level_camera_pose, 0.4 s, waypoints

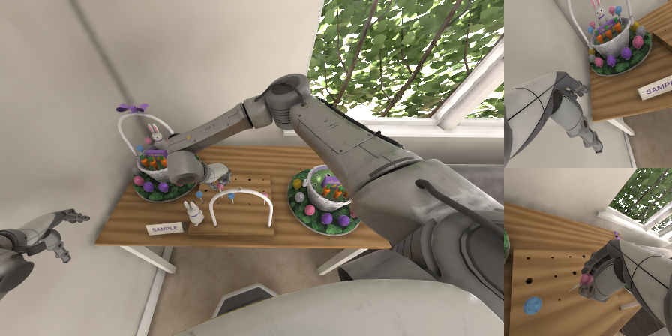R -129 564 402, 0 100 0, 68 0 73, 23, tips 15 30 134, 26 69 136, 7 70 136, -11 45 66. L -539 537 185, 0 100 0, 30 0 -96, 104, tips 9 10 133, 25 -112 135, 6 -113 135, -11 -113 131. Base. Head -17 49. Camera 721, 0 75 66, 100 0 0
R468641350500600500568500573023t500500500i500500500m500500500r500500500 L365634296500600500530500404104t500500500i500500500m500500500r500500500 B500500500 E500500

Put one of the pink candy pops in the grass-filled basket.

R493630361500600500568500573008t500504499i500499500m500497499 E501500
